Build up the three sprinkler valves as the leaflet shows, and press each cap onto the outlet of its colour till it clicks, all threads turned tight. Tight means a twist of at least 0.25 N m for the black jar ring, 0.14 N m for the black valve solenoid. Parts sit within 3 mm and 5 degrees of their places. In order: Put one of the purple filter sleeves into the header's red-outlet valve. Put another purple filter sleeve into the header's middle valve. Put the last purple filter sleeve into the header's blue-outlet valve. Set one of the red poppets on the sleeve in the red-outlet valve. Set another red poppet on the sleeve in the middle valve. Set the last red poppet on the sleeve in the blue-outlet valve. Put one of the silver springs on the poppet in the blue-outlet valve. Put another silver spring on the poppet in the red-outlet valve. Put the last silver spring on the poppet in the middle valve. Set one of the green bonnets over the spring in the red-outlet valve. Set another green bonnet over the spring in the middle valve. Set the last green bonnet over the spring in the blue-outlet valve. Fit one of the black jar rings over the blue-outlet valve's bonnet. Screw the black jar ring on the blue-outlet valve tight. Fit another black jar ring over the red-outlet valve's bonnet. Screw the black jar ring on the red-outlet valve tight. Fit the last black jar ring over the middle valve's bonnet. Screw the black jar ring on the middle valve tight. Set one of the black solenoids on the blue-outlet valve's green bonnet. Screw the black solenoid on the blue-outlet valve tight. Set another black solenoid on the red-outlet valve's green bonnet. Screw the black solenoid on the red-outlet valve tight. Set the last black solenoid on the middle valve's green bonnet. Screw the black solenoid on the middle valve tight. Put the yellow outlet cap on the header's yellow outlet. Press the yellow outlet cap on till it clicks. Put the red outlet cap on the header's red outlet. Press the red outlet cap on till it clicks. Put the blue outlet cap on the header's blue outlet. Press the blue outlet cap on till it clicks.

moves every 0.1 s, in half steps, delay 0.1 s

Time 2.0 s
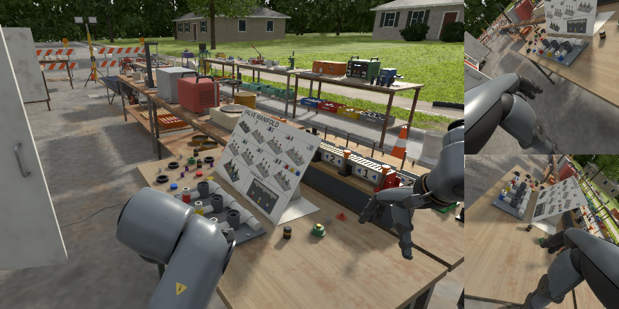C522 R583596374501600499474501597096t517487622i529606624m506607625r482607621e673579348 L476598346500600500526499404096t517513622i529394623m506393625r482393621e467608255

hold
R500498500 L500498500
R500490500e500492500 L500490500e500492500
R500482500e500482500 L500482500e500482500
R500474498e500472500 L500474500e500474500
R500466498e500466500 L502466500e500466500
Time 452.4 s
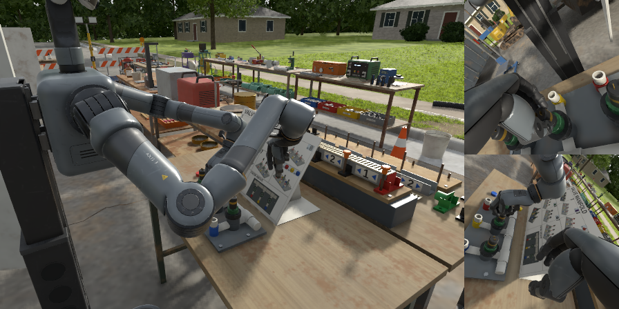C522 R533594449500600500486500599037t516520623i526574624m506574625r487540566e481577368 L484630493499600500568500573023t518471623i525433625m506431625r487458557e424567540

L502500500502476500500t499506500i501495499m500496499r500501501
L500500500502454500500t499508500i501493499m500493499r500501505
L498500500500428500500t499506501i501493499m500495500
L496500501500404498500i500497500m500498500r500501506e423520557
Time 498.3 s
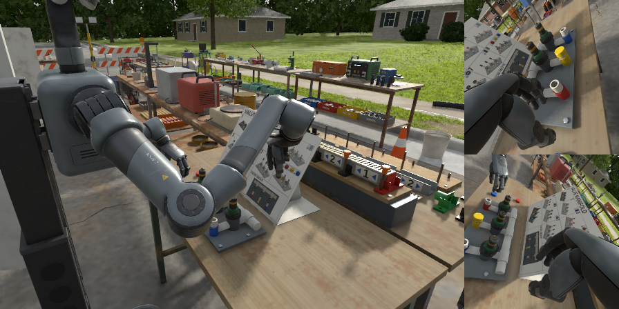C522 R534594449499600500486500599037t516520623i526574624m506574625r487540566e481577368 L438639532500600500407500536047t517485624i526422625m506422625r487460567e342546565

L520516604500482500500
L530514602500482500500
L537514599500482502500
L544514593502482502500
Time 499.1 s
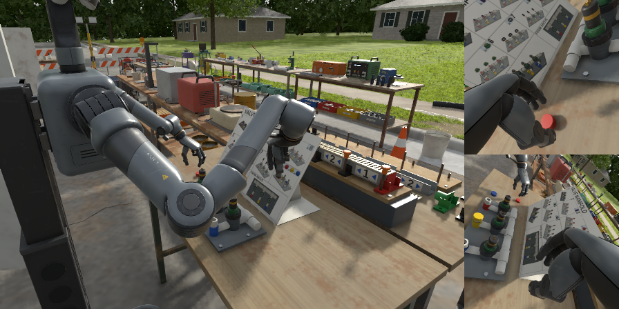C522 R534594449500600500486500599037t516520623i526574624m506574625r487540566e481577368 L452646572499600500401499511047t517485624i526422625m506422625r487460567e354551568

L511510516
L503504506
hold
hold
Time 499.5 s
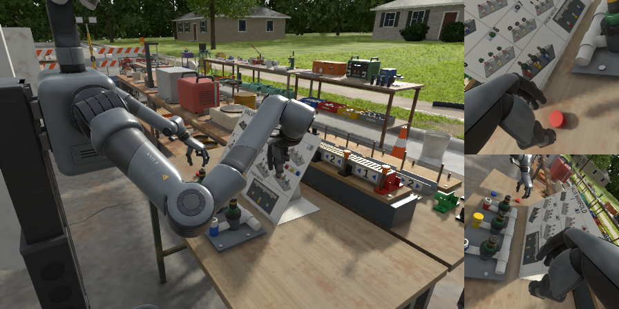C522 R534594449500600500486500599037t516520623i526574624m506574625r487540566e481577368 L454648575499600500400499507047t517485624i526422625m506422625r487460567e356553568

hold
Le491514496
Le482532489
Le479544484
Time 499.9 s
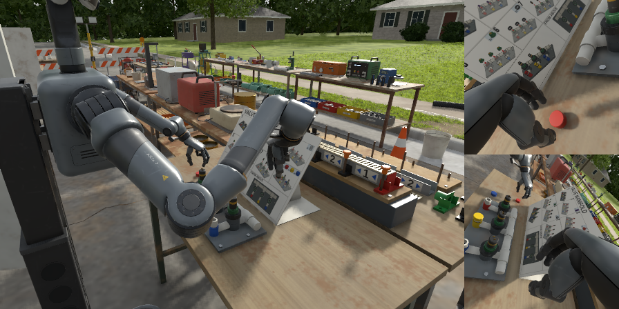C522 R534594449499600500486500599037t516520623i526574624m506574625r487540566e481577368 L454648575499600500400499507047t517485624i526422625m506422625r487460567e355554568

Le478548480
Le479552477
L500498500e481556473
Le482558469
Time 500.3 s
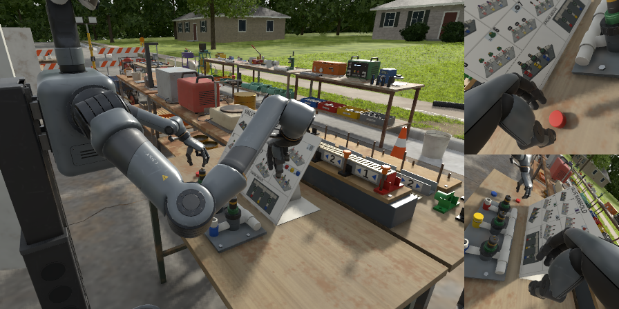C522 R534594449499600500486500599037t516520623i526574624m506574625r487540566e481577368 L454648575499600500400499508047t517485624i526422625m506422625r487460567e349567562

Le487562464
L498500502502500500500e492566459
Le495568454
Le503568451
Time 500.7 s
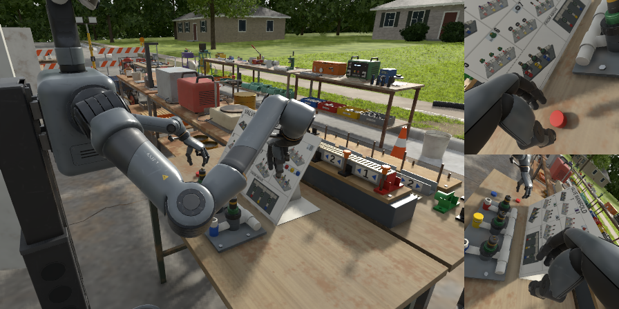C522 R534594449499600500486500599037t516520623i526574624m506574625r487540566e481577368 L454648575500600500400500508047t517485624i526422625m506422625r487460567e347582553

L500500500e510566447
Le517566442
L500500500e525562440
Le531556439
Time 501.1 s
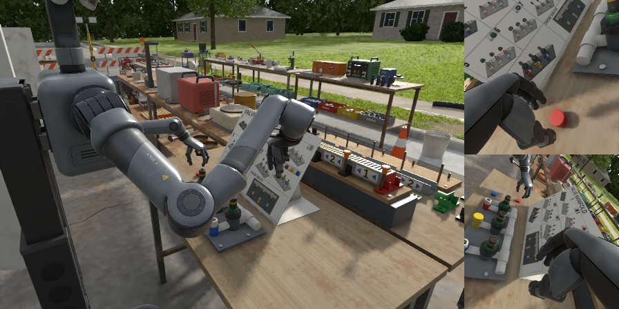C522 R534594449499600500486500599037t516520623i526574624m506574625r487540566e481577368 L454648575500600500400500508047t517485624i526422625m506422625r487460567e351596541

L498500500e526538454
Le512516479
L500500502
hold
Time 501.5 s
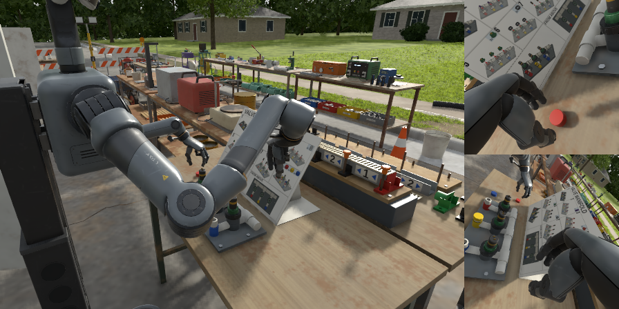C522 R534594449499600500486500599037t516520623i526574624m506574625r487540566e481577368 L454648575500600500400500508047t517485624i526422625m506422625r487460567e354601535

hold
L506514491
L511530484
L510540486
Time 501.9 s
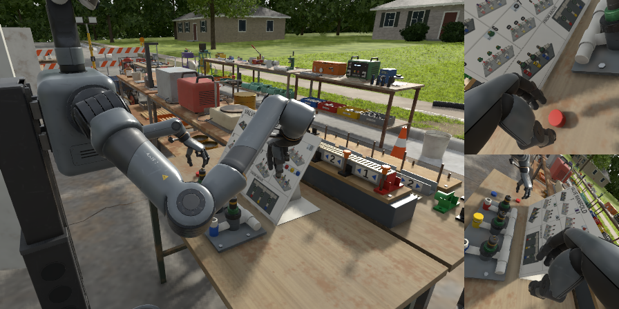C522 R534594449500600500486500599037t516520623i526574624m506574625r487540566e481577368 L455651573499600500400499508047t517485624i526422625m506422625r487460567e355602534

L507544493498502498500
L501538496
L500528500
L500516500
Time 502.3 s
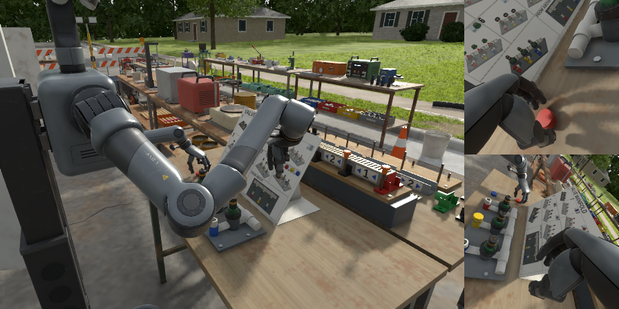C522 R534594449499600500486500599037t516520623i526574624m506574625r487540566e481577368 L456660572500600499400500509047t517485624i526422625m506422625r487460567e357603533

hold
hold
hold
L498500500t500497500i500503500m500503500
Lt500495500i500505500m500505500
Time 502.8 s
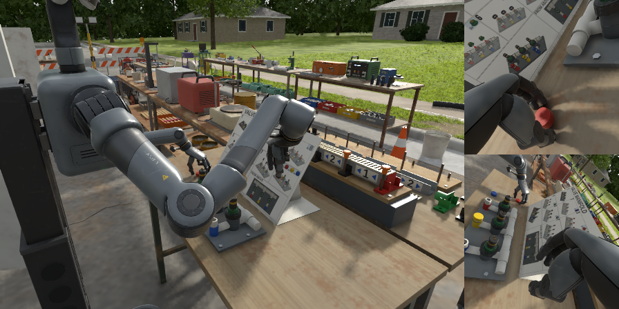C522 R534594449499600500486500599037t516520623i526574624m506574625r487540566e481577368 L456660572500600499400500509046t517485624i526422625m506422625r487460567e357603532

Lt500495500m500505500
L500500500t500495500i500505500m500506500
Lt500496500i500505500m500506500
Lt500496500i500505500m500506500
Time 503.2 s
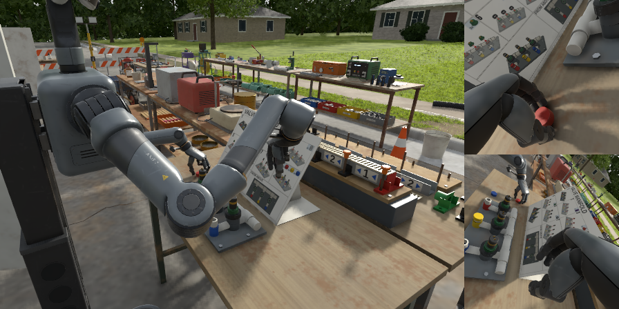C522 R534594449499600500486500599037t516520623i526574624m506574625r487540566e481577368 L456660572500600499400500509033t517479624i526429625m506429625r487460567e357603532

Lt500496500i499505500m500506500
Lt500501500i499505500m500501500
Lt500501500i499505500
Lt500495499i500501499m500503498
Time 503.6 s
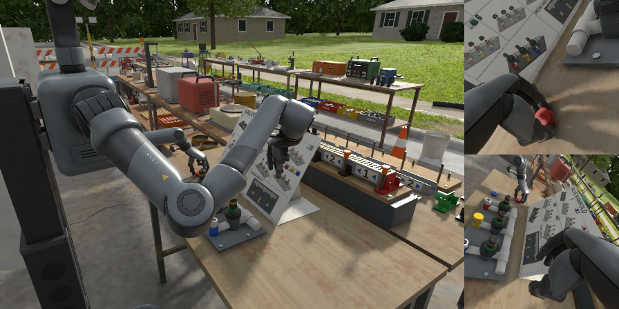C522 R534594449499600500486500599037t516520623i526574624m506574625r487540566e481577368 L456660572500600499400500509030t516479624i525434625m506432625r487460567e357603532

Lt501488498i500502499m500506498r500500498
Lr500500497
L500496500t501488498i500504499m500506499
L497476496500502500500i500505499m500507498r500500497
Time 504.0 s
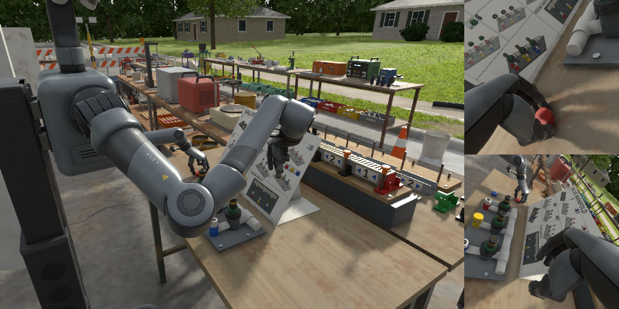C522 R534594449499600500486500599037t516520623i526574624m506574625r487540566e481577368 L456660572500600499400500509028t517477624i525433625m506433625r487460564e357603532

L492456489t501488498r500500497
L477454464500506500500i500506499
L459462436500512500500t501488497r500500497
L453468415500514500500t501487497m500508497
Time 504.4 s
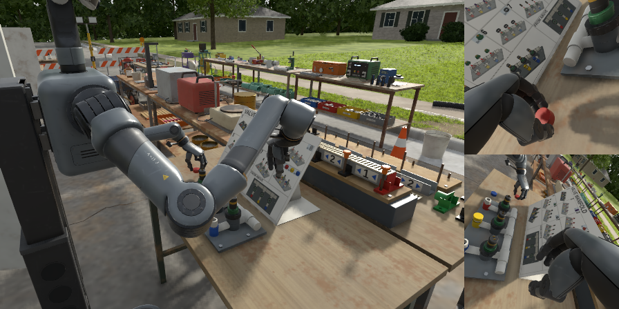C522 R534594449499600500486500599037t516520623i526574624m506574625r487540566e481577368 L451651564500600500401500514027t517477624i525433625m506433625r487460561e349602531

L458472406500516502500t501485496i499507498r500499497
L467476402500518502500t501484496m500509497e455498466
L479476400500518500500r500499498
L491476398500518500500r500499498
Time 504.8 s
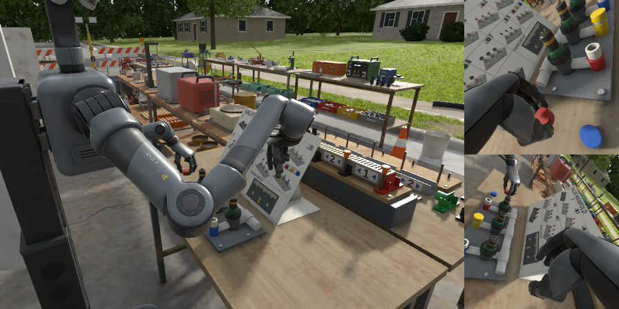C522 R534594449499600500486500599037t516520623i526574624m506574625r487540566e481577368 L444645543500600500403500526027t516476623i525434625m506433625r487459558e338601523

L499474398500518502500r500499499
L509474398498520502500
L520476403498518500500e519514490
L526480414500516500500e529518490
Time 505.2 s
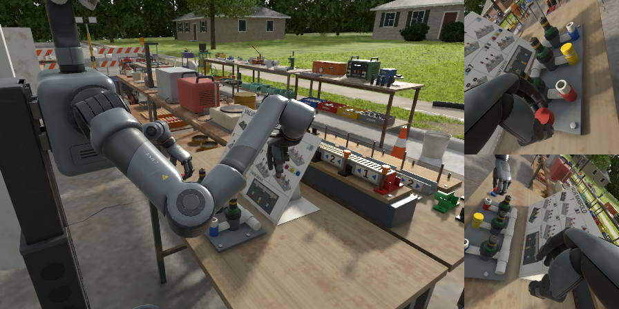C522 R534594449500600500486500599037t516520623i526574624m506574625r487540566e481577368 L446639521500600500408500539027t516476623i525434625m506433625r487458557e338603520

L529486427500516500500e534516498
L523502449498514500500
L512516469498510500500
L506514487500506500500
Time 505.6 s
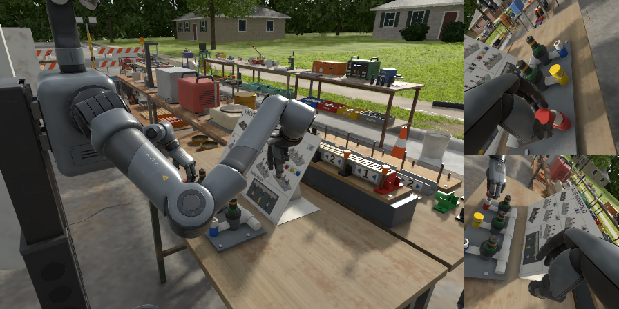C522 R534594449499600500486500599037t516520623i526574624m506574625r487540566e481577368 L451639508499600501413499548027t516476623i525434625m506433625r487458557e344605520

hold
hold
hold
L500506498498502498500
L499514496497502496500
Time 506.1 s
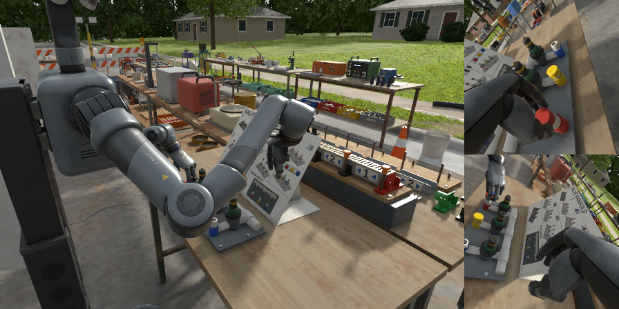C522 R534594449499600500486500599037t516520623i526574624m506574625r487540566e481577368 L451640508500600501413499550027t516476623i525434625m506433625r487458557e344605520

L500518498
L500520500
L500520500
L500520500500502500500
